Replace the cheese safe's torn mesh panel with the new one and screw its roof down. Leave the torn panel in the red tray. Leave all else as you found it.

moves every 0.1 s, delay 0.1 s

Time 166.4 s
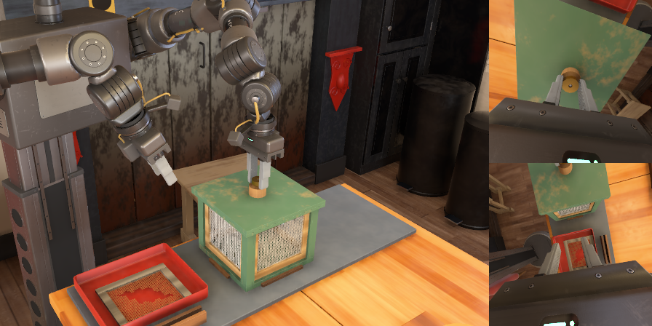C527 R465630490534591525558500419040e383569455 L513649518500600500438500579028e496562577

hold
L500500500500501500500
hold
L499499500500500500530
L500495500
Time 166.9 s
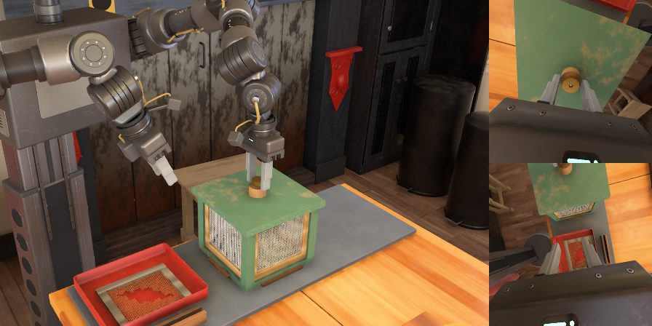C527 R465630490534591525558500419040e383569455 L513649518500600500439500579053e496562577

L500490500
L500482501
L499475502
L496470505497500498500
L493470509495500497500
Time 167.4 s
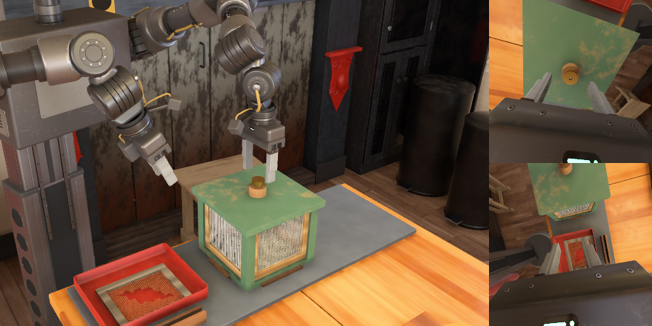C527 R466630490534591525558500419040e383569455 L512640519501600499439501579069e495556579

L489469517492500494500
L485470524489500493500
L482469528486500491500
L480469530485500490500
L480470528485500490500
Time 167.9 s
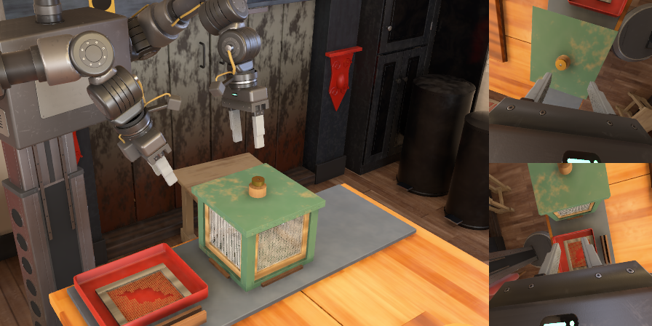C527 R466630490534591525558500419040e383569455 L505625529515597480441525577069e501543603

L482473525487500492500
L486481519491500494500
L491488512494500496500
L496495506
hold
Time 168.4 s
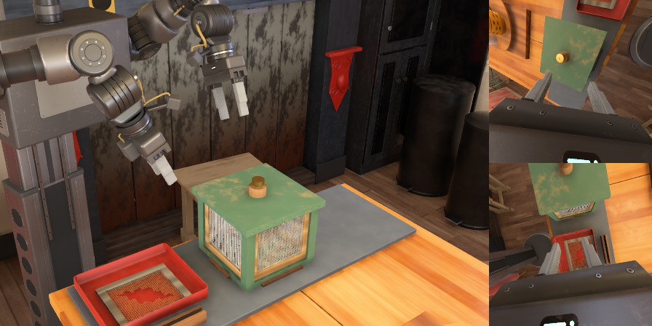C527 R465630490534591525558500419040e383569455 L499616538525590465444543571069e501537618

hold
hold
hold
hold
hold
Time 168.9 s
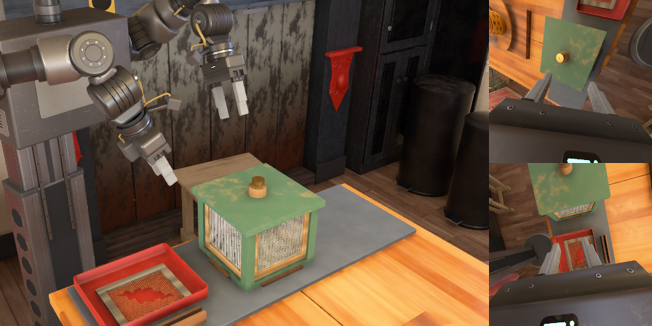C527 R465630490534591525558500419040e383569455 L499616538525591466444542571069e501537618

hold
hold
hold
hold
hold
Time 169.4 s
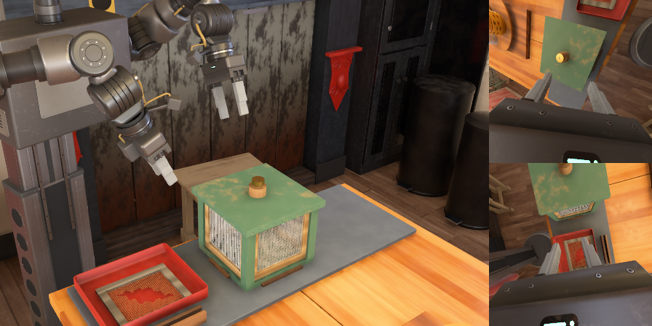C527 R465630490534591525558500419040e383569455 L499616538525591466444542572069e501537618

done
